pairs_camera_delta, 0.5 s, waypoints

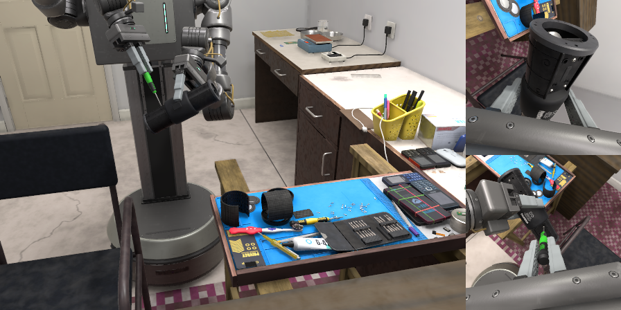R -233 -227 1096, 45 89 1, -44 23 -87, 16. L -126 -136 1100, -9 92 -37, -38 -38 -84, 69. Camera 611, -3 -89 -46

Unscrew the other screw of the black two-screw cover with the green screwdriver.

R: position x=+1 y=+2 z=+3 rotation rx=-28.2 ry=-60.6 rz=-1.6 grip=-16 | L: position x=-1 y=-2 z=+0 rotation rx=-0.2 ry=+0.0 rz=+0.4 grip=-19
